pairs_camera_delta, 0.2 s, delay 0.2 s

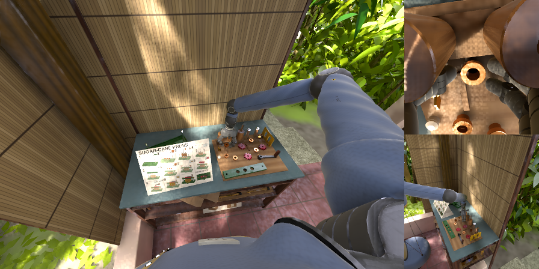R 194 78 1077, 1 69 72, 100 1 -2, 40, tips 0 -32 176, 15 31 178, -15 31 178. Base. Head -13 46. Camera 869, 0 -69 -72

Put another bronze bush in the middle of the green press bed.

position x=+0 y=+0 z=+0 grip=-14 thumb thumb_x=+0 thumb_y=+9 thumb_z=+0 index index_x=+0 index_y=-7 index_z=+0 middle middle_x=+0 middle_y=-7 middle_z=+0 | base forward=+0 left=+0 turn_left=+0.0 | head pan=+0.1 tilt=+0.0
